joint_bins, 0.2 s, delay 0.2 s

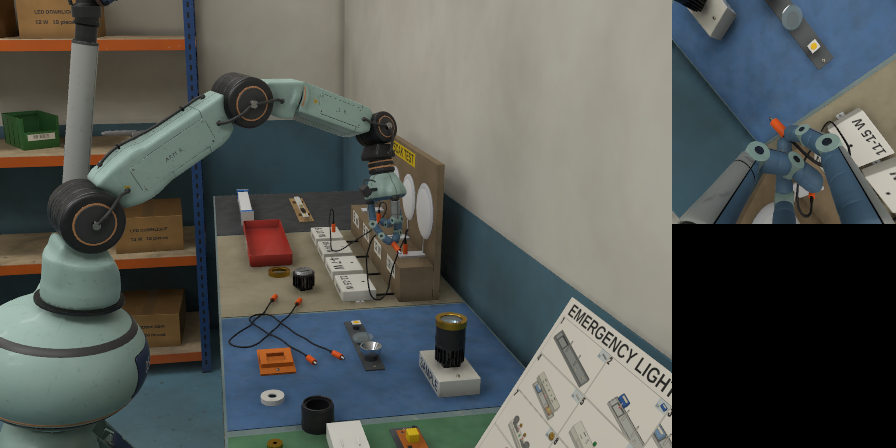R joints -22 44 58 -22 71 -78, 606 171 184, 10 -28 -95, -29 91 -30, 16, tips 0 28 101, 6 5 147, -10 6 147. Torso joints 251. Base. Camera 180 -1383 673, 18 95 -27, 98 -19 0

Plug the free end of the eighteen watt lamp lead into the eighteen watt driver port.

122 120 144 160 105 168 2 128 128 128 128 128 128 128 128 128 128 128 128 128
